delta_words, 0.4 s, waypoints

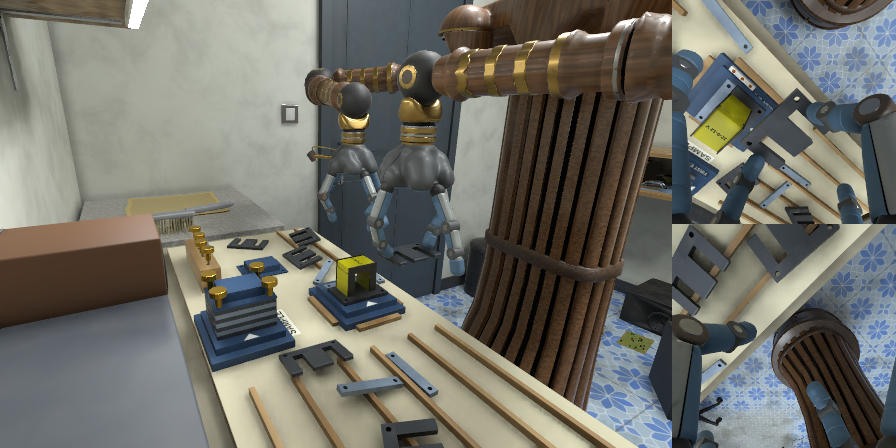R 45 276 960, 0 100 0, 88 0 48, 88, tips 0 -53 179, 146 0 158, 0 54 179, -145 0 159. L 138 243 649, 0 100 -1, 87 1 50, 75, tips 0 47 179, 116 0 177, 0 -48 179, -116 0 177. Camera 391, 1 31 95, 100 -2 0

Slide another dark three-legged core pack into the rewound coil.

R left 1 tipaway 0 open 1t500500500i500500500m500501500r498500499 L left 97 away 57 tipaway 1 cw 1 close 15t500472487i500500500m500541479r500500500
